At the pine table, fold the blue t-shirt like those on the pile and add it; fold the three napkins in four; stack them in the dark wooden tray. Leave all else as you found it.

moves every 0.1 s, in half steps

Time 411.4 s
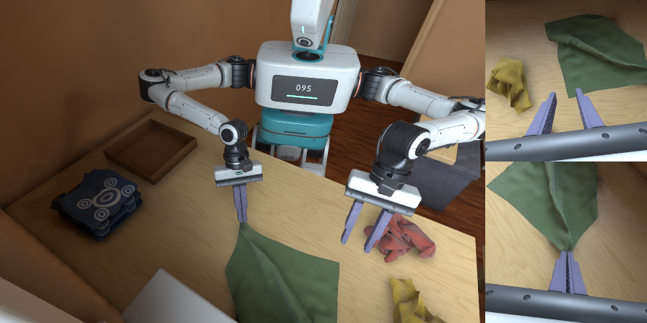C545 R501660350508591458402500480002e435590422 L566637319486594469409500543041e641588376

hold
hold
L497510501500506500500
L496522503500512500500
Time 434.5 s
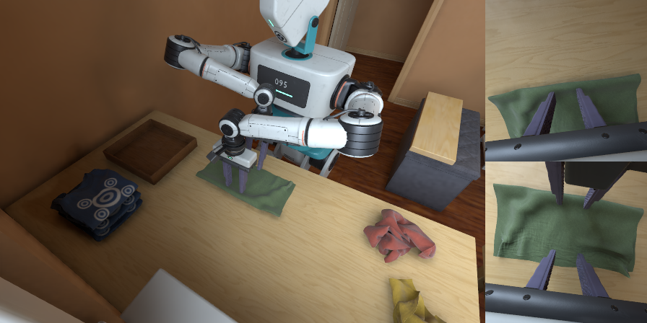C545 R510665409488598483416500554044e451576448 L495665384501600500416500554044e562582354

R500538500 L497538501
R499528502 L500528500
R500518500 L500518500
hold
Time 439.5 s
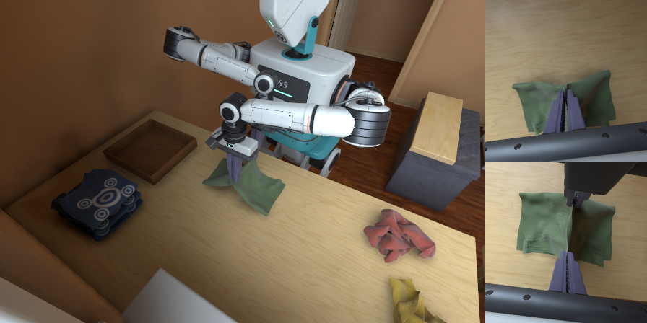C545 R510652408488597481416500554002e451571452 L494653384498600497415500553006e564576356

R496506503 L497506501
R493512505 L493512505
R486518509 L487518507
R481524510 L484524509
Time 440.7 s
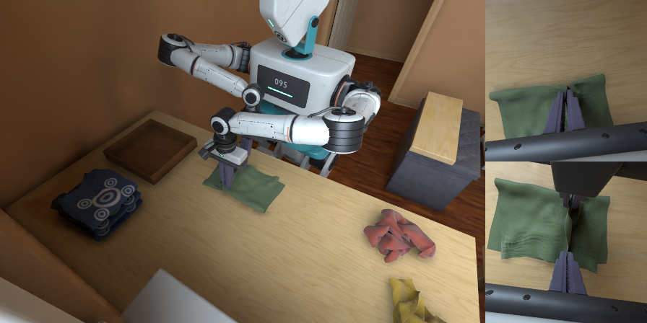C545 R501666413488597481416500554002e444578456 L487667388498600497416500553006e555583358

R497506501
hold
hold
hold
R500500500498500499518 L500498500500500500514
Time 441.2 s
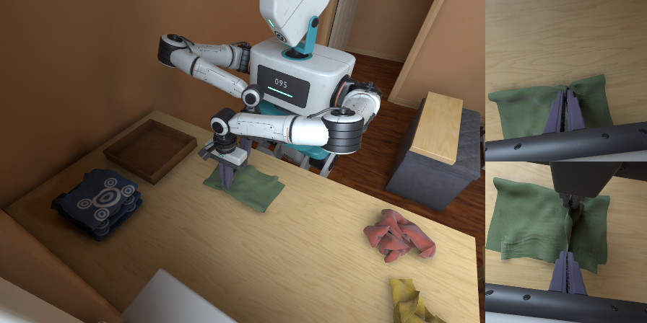C545 R501666413488597481416500554002e444578456 L487667388498600497415500553006e554583358

R500498500498500499536 L500498500500500500532
R500496500500500500500 L500496500
R500494500500500500532 L500494500500500500528
R500488500 L500486500
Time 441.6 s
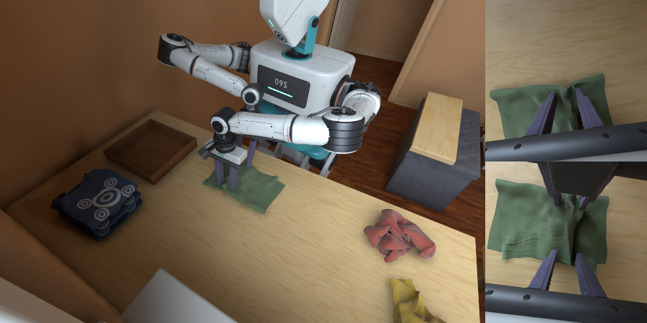C545 R501665413488597481416500554039e444578457 L487666388498600497416500554040e555583358

R500482500 L500482500
R500486500 L500486500
R500496500 L500496500
hold
hold
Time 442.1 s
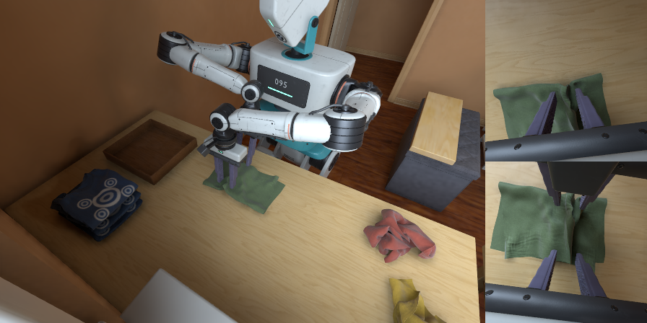C545 R501663413488597481416500554039e443576457 L487663388498600497415500553040e555582358

hold
hold
R497492501 L499492502
R496480503 L495480504
R490466506 L487466507
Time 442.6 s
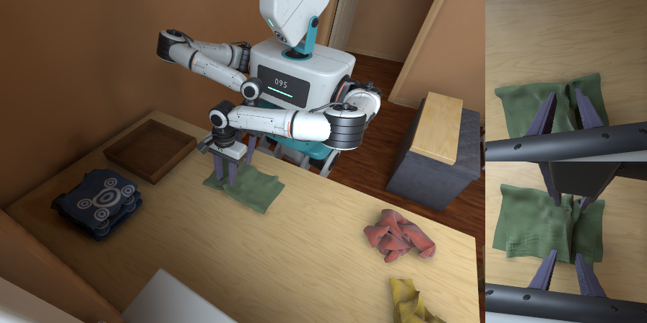C545 R500660414488597481416500554039e443575458 L486661389498600497415500553040e555581359

R483460511 L481460510
R473464517502498501500 L474464515
R464472521 L468472522501498498500
R458482523501498498500 L462480525504496497500
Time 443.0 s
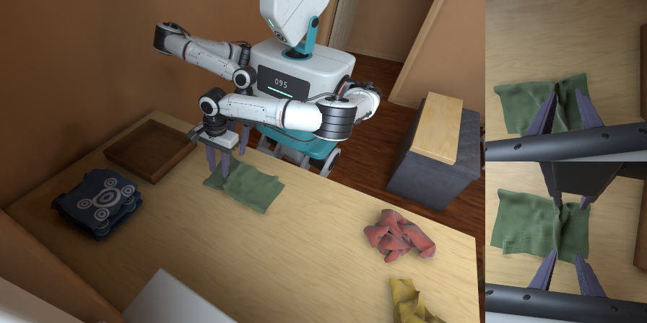C545 R493653418488597481415500553039e439573467 L480653393499600498415500553040e550578363

R457488525503496499500 L459488526
R462494520e482500547 L464494524503498499500
R469496515 L472498519
R477500513501498498500 L479500514500498500500
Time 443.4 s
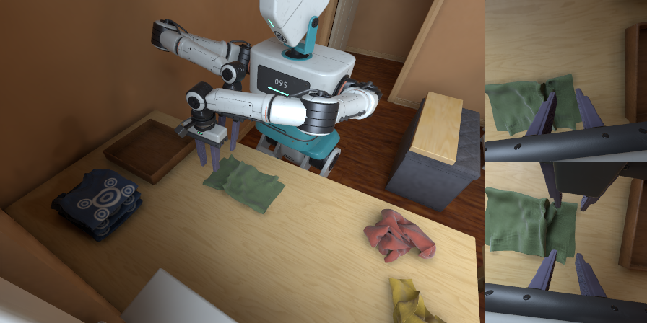C545 R485651422489598482414500551039e434574478 L472652397500600500414500551040e543579369

R484500509 L485500510500498500500
L493500505
hold
hold
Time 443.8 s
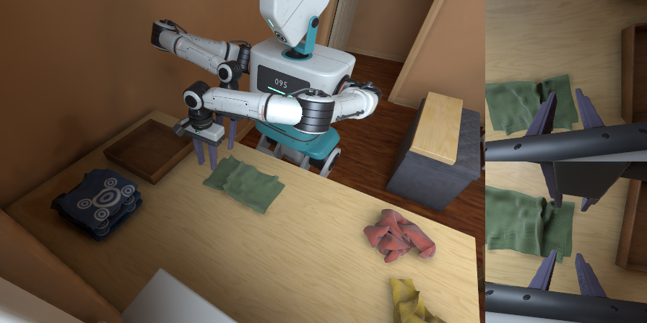C545 R484651423490598482414500550039e433575481 L471652398500600500414500551040e541580371

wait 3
L498500499
hold
L500500500
hold
R500502500
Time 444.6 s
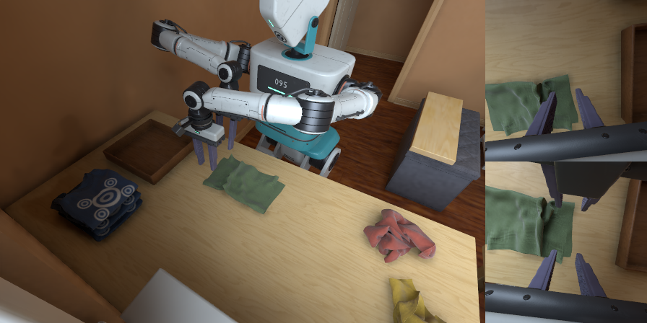C545 R484651423490598482414500550039e433575481 L471652398500600500414500551040e541580371

R501506498 L499506497
R505514496503500499500 L499514493
R506526492505500498500 L498526487e499506497
R507534490506500497503 L496534486
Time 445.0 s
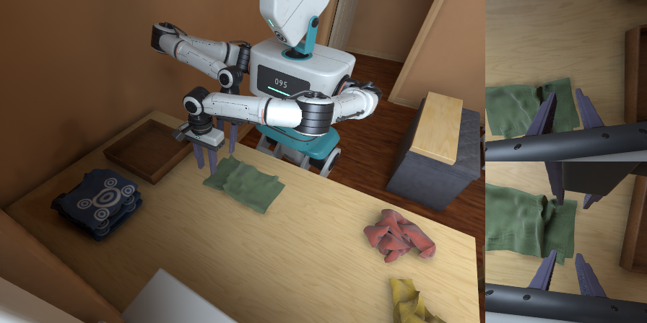C545 R485656421491598485414500550039e433576478 L471656396500600500414500551040e541581370

R506538492505500496500 L497540489
R506540494505500496500 L499540493
R504540497 L498540495
R501538498 L499540497
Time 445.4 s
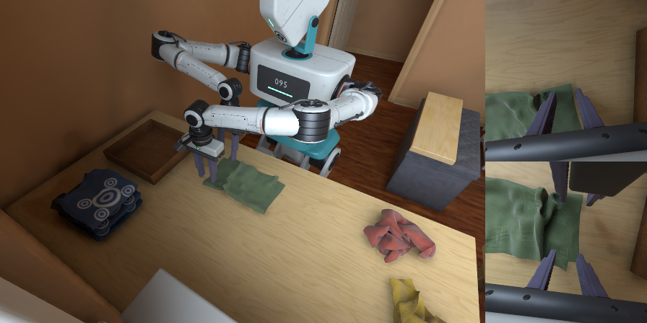C545 R486664420493599488414500550042e433581474 L470665395500600500414500551040e540585369

R498534499502500501500 L500534500
R498528499 L502526501
R500520500 L500520500
R500514500 L497514501
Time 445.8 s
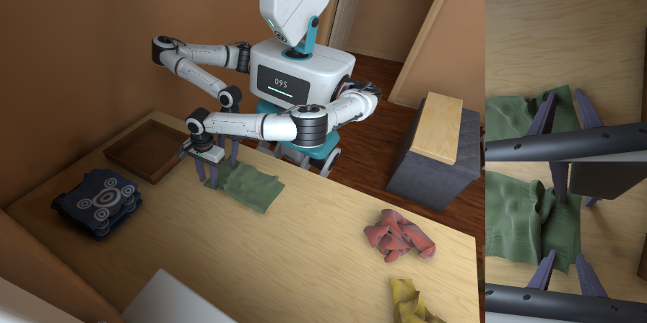C545 R486670420493599488414500550042e433584472 L470670395500600500414500551040e539588369

R500508500
L500506500
R500508500500500500500
hold
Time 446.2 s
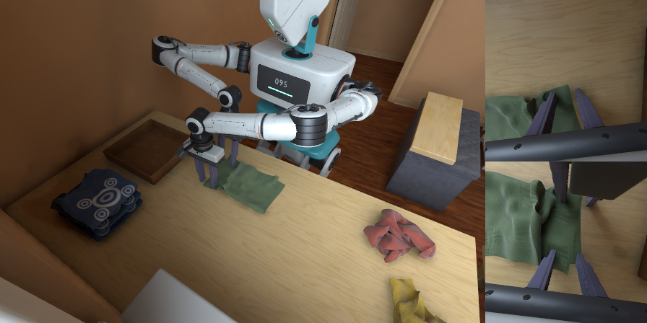C545 R486670420493599488414500550042e432585472 L470670395500600499414501551040e539588369

R500508500500500500490 L500506500502500501493
hold
hold
hold
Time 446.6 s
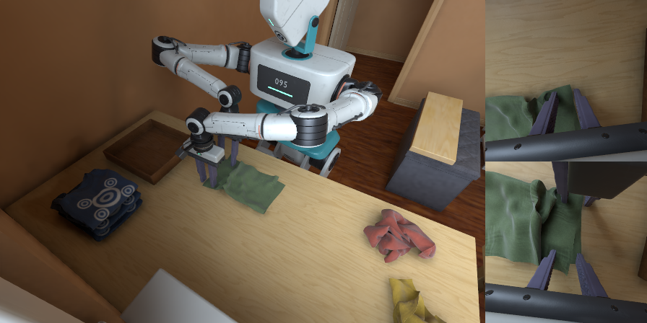C545 R486670420494599487414501550039e432585473 L470670395500600499414500551033e539589369

hold
hold
R497508501502500501492 L499506502500500500492
hold
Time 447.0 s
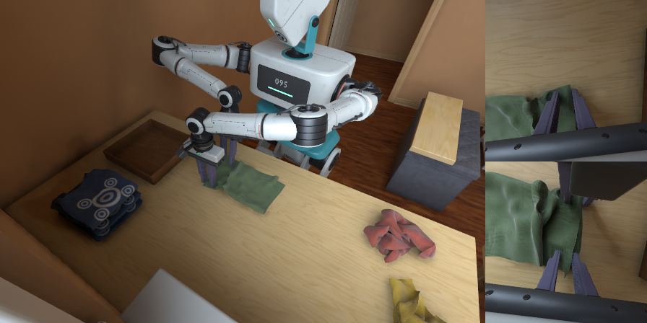C545 R486670420494599487414501550024e432585473 L470670395500600499414501551026e539588369

L499506502502500501497
hold
L500506500
R496508503501500503492 L500506500500500500494
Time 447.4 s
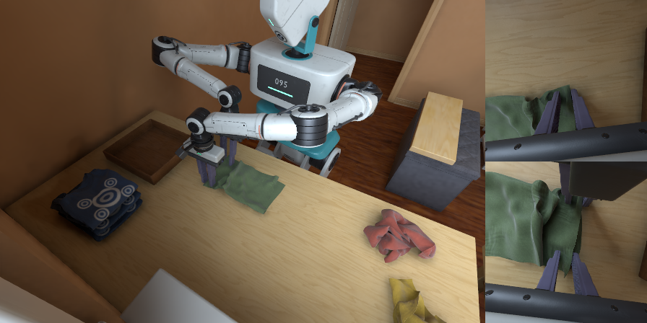C545 R486670420494599487414501550017e432585473 L470670395500600499414500551018e539588369

hold
hold
R498508504502500501492 L500506500503500499491
R498508504502500501492 L500506500503500499491
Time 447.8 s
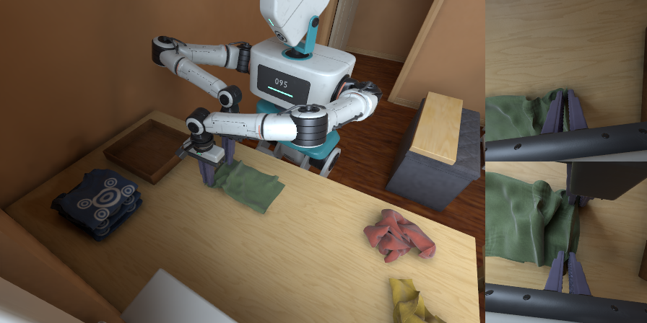C545 R486670420494599487414501550010e432585472 L470670395500600500414500551010e539589369

R498508504502500501495 L500506500500500500495
R498508504502500501495 L500506500500500500495
L500506500500500500495
hold
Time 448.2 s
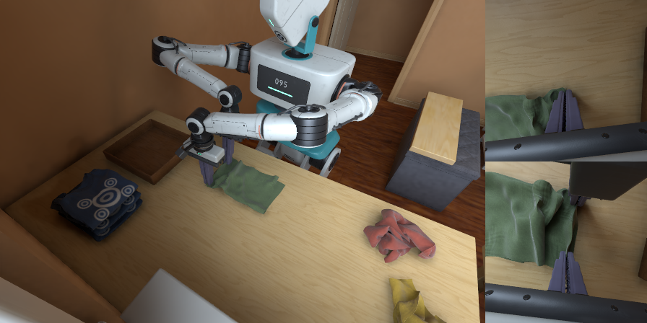C545 R486670420493599487414501550003e432585472 L470670395500600500414500551003e539589369

hold
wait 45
R498502504 L498500499
R496494503 L498492499
R496482503499500502500 L497480501
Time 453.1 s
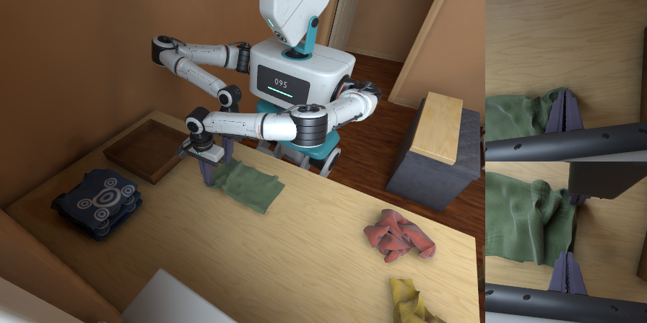C545 R485669420493599488414500550003e432585473 L470669395500600500414500551003e539588369

R496470503e503476511 L495468502
R496466503 L495466502
R495466502499500502500 L496466503497500501500
R495466502 L497466501
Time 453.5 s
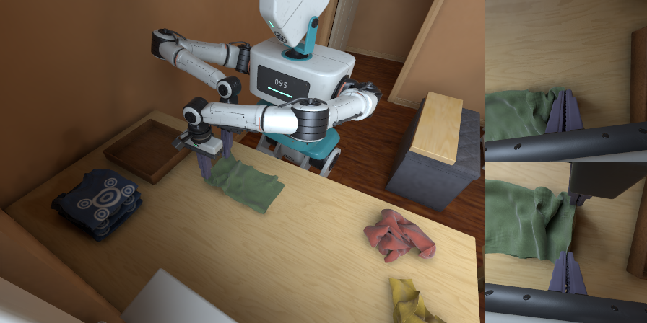C545 R485661420492599486414500550003e433580475 L469661395500600499414500551003e539585370

R495468504 L497466501
R496472503497500501500 L495472502
R497478501 L495478502
R497484501 L497484501
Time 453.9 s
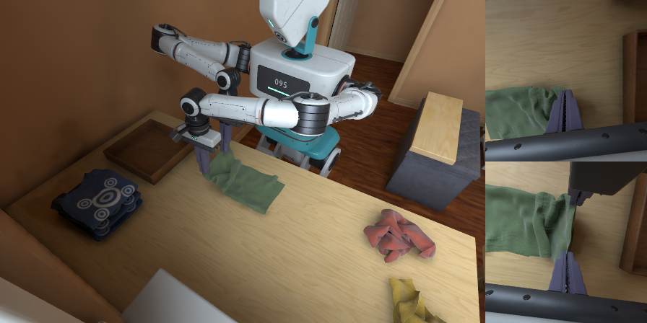C545 R484655421491598485414500550003e433577478 L468655396500600499414500551003e539582371

R497488501 L500490500
L500496500
hold
hold
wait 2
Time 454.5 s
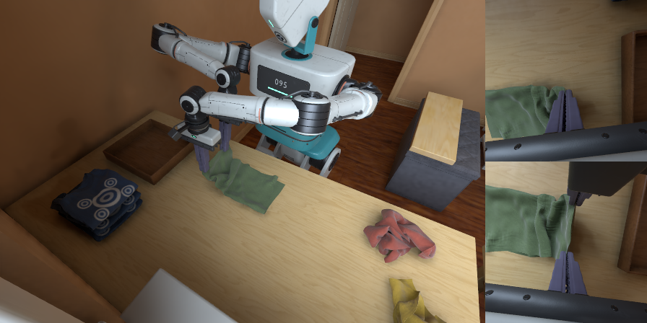C545 R483654421491598485414500550003e433577479 L468654396500600499414500551003e539581372

R501488498 L499488497499500502500
R500474496499500502500 L500474496500500504500
R502456492 L500456491502500505500
R501442489497500501500e511468508 L500440487502500505500e518468496
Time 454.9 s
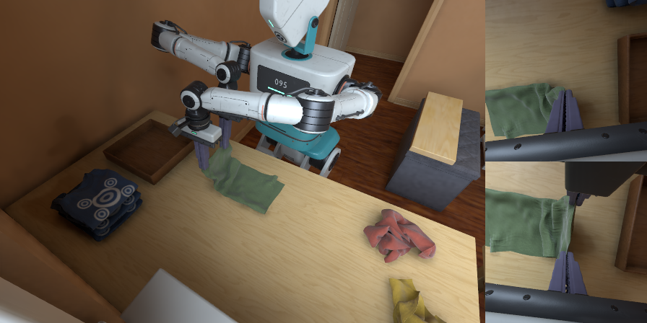C545 R484648420491598484414500550003e434574479 L468649395497600499414498551003e541579371

R501436489496500503500 L503434486502500505500
R501434489496500503500 L503432486502500505500
R504434488497500501500 L503434486502500505500
R504434488497502501500 L503436486501500507500
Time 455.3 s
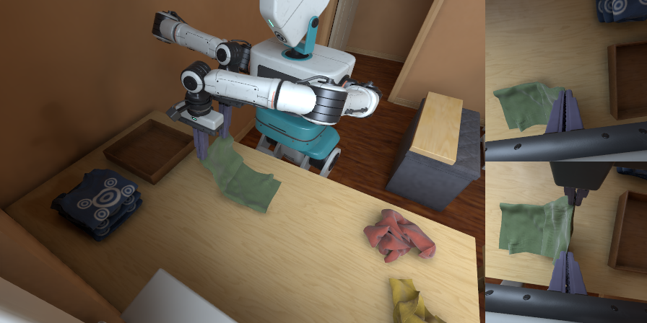C545 R484634417489598481414500550003e436567481 L469634392493600500414494550003e546572370

R505436487496500503500 L506434485
R507436488496500503500 L506434485502502505500
R507434488498500504500e522466498 L506434485501502507500
R508434486e525464495 L507434483501500507500
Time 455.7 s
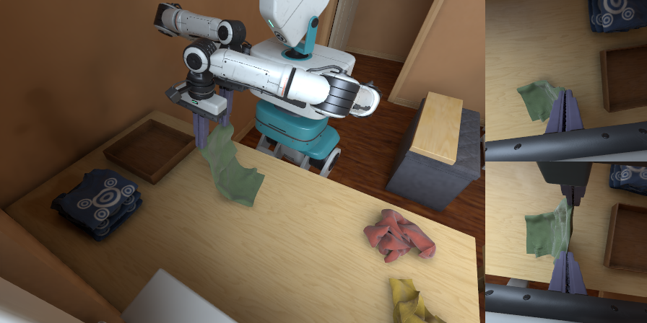C545 R485619415487597479414500550003e440561481 L470619389488599501415489551003e550567369

R509436487499500502500 L508436484501500507500
R509436487498502504500 L508436484502500508500
R510436485500502504500 L509436482502500508500
R513436484 L511436483500500509500
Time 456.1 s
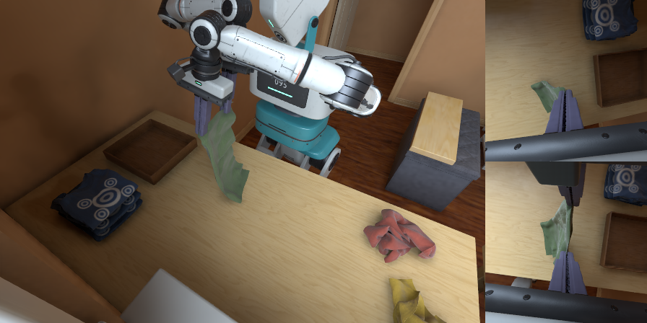C545 R487604411485597479414498551003e446554478 L472604385482598503416483551003e555562369

R513436484501500503500 L512436482500500509500
R515436485498500504500 L514436482502500508500e522474505
R516436483498500504500e538468488 L514436482502500508500
R516438483498502504500e546460495 L514438482501500507500
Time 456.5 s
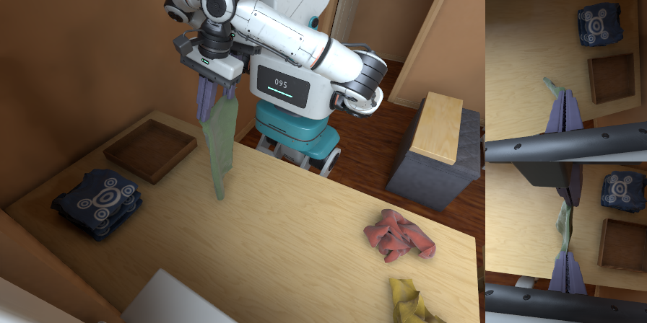C545 R491590408483596478414497551003e453548475 L476590382476597505417477551003e560557370

R514448487e546462502 L511448483501500507500
R511458488499500502500e537472499 L509458487
R507468490499500502500 L508470489501500503500
R506478494 L504480493
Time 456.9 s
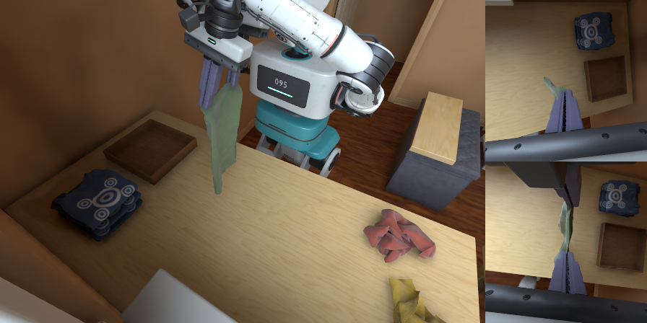C545 R493580405481596478414496552003e461542475 L478580379472596506418473551003e562554371

L500492496499500502500
R500498500
L499502497
hold
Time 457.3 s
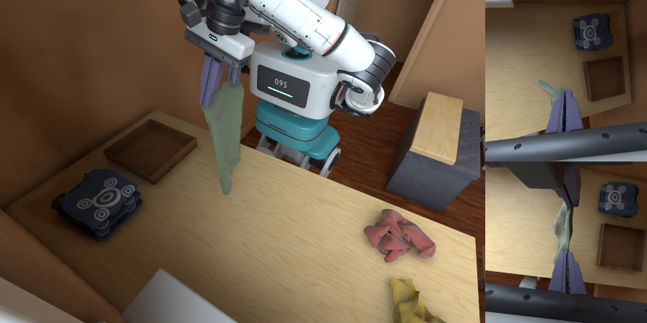C545 R494578405481596477414495552003e462542474 L479578379471596506419473551003e562553372

hold
L498502499
hold
hold
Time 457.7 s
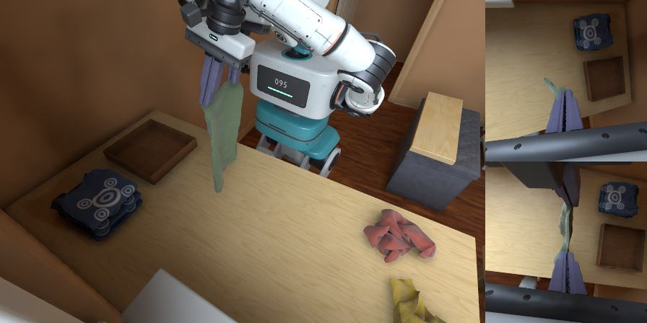C545 R494578405481596477414495552003e462541474 L479578379471596506419473551003e562553372

hold
hold
hold
hold
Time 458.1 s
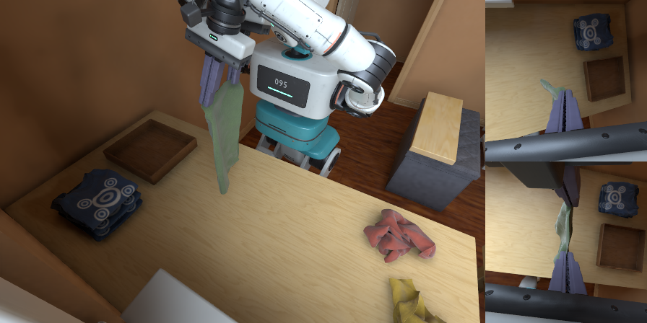C545 R494578405481596477414495552003e462541474 L479578379471596506419473551003e562553372

hold
hold
hold
hold
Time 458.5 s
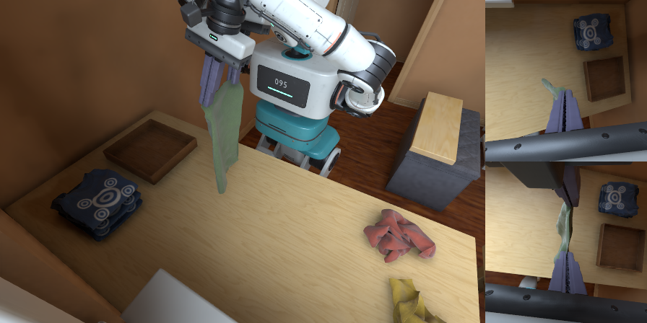C545 R494578405481596477414495552003e462541474 L479578379471596506419473551003e562553372

hold
hold
hold
hold
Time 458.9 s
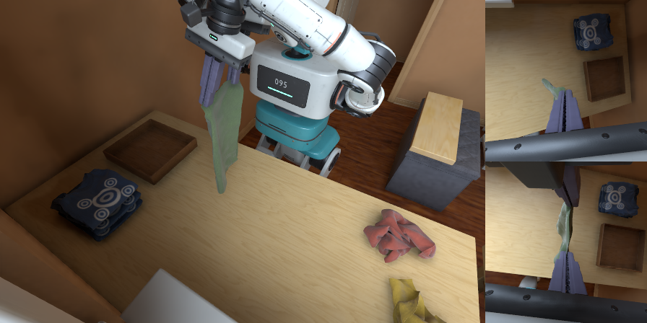C545 R494578405481596477414495552003e462541474 L479578379471596506419473551003e562553372

hold
hold
hold
hold
B500500499
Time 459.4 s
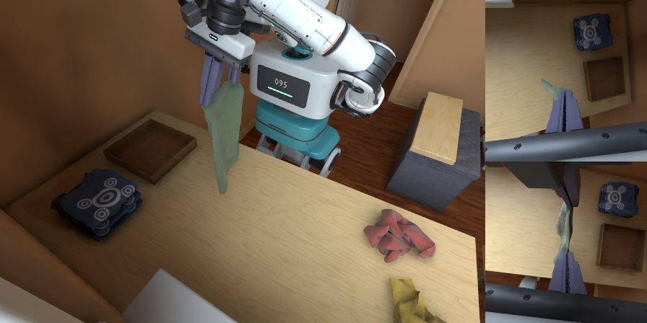C545 R494578405481596477414495552003e462541474 L479578379471596506419473551003e562553372

B500500491
B500500476
L496502500 B500500461
B500500448
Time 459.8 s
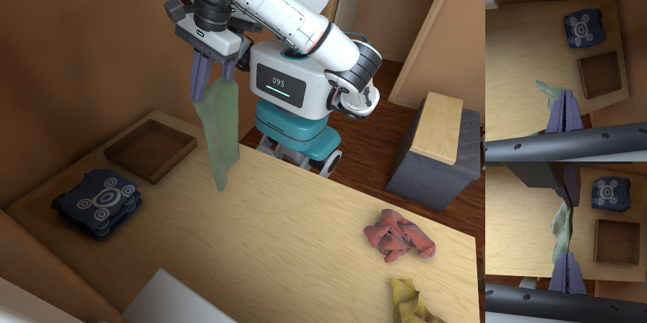C545 R488578410479596479419495559003e463541481 L471578386472596508423472558003e555553372

L497504501 B500500439
R498502504 L497504501 B500500433
B500500432
B500500435
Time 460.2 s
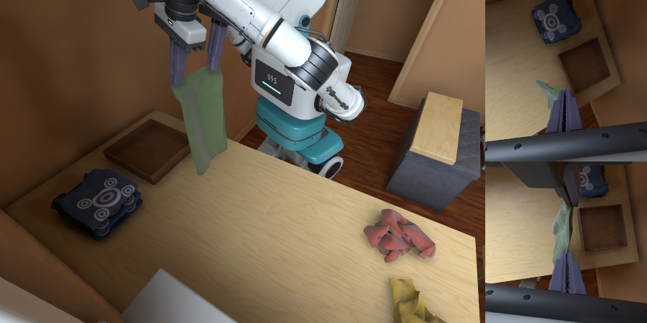C545 R478579424476596483431496573003e466542500 L457578403474596513435473571003e535553374

R500500500502502501500 B500500442
B500500451
R501502498 B500500464
R500502500500500500500 B500500480
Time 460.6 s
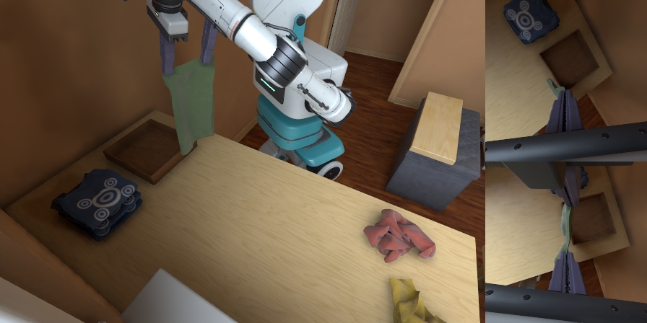C545 R472579437473596488444495583003e472541512 L447578420477596517447473581003e521553379

L499500497
R501500498 L500500496
hold
L498502499
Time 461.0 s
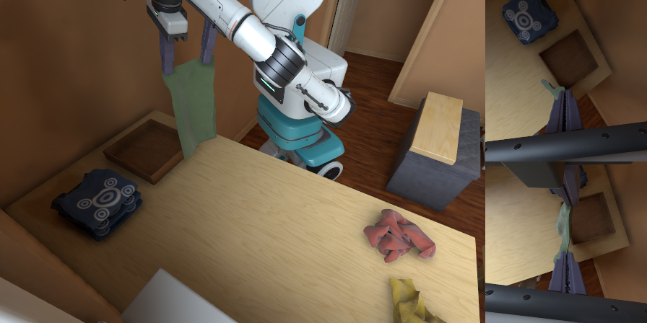C545 R472579437473596488444495583003e473541513 L447578420476596517448473581003e520553379

hold
hold
R498500499 L498500499
R491500500500496500500 L493500496500496500500
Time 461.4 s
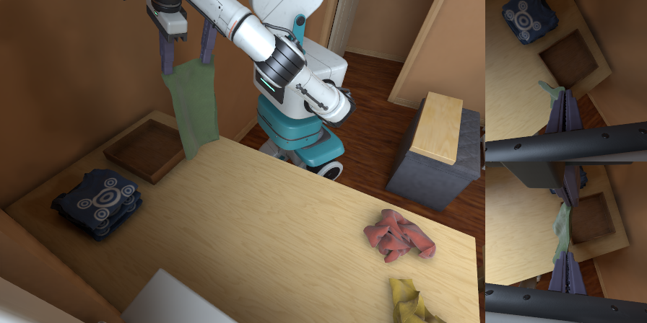C545 R471579437473595488444495583003e473541513 L447578420476596517447473580003e520553379

R479500500499492502500 L486502492501492503500
R464502499501488503500e493504512 L474502489502486505500
R452502497501482503500e497502514 L466502484503482506500
R446500496500480504500e490508515 L462502482503480506500
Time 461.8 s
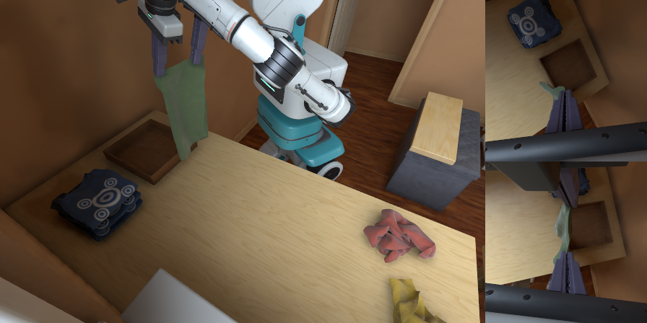C545 R463579437473595485435494576003e471542515 L441579417471594516439469573003e519554379

R446500496500480504500e481514510 L460502481503480506500
R446502496500480504500e478518507 L460502481503480506500
R446502496498480504500e480520508 L462502482503480506500
R446500496500480504500e481518506 L462502482502480508500
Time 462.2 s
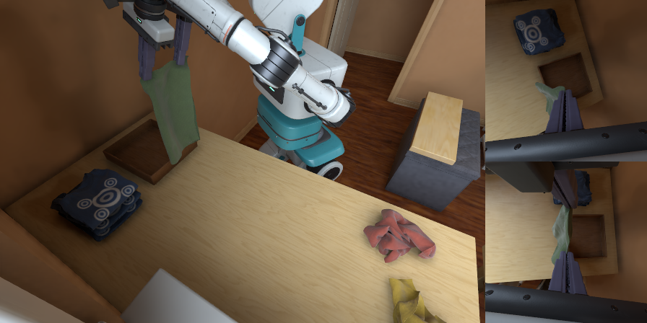C545 R451579435473594480424492565003e467546517 L432579413464592513430464562003e517554381

R447500497500480504500e483516502 L464502483502480508500
R456500497501484503500 L467500485502484505500
R462500498501488503500 L473500488503486504500
R474500498499490502500 L481500490503490504500
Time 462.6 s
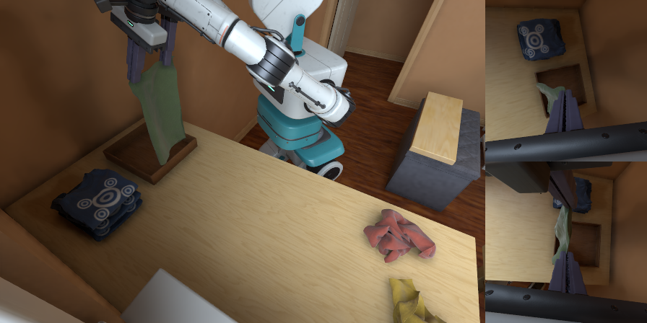C545 R441579435474594477417491555003e464549517 L426579409459591511425460553003e516555383

R483500498499492502500 L489500492501494503500
R491500500 L495500497499496502500
L498500499
hold
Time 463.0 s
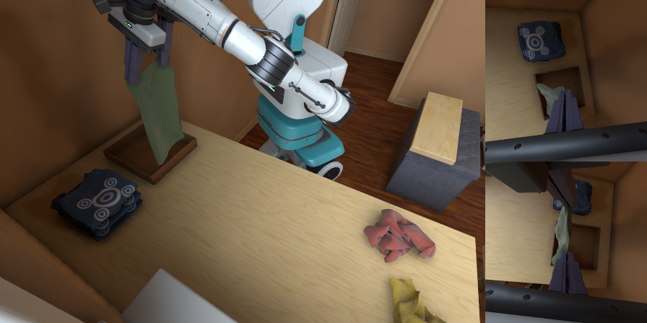C545 R440579434474594476416490553003e463551517 L425579409458590510424460551003e515555383

hold
hold
hold
hold
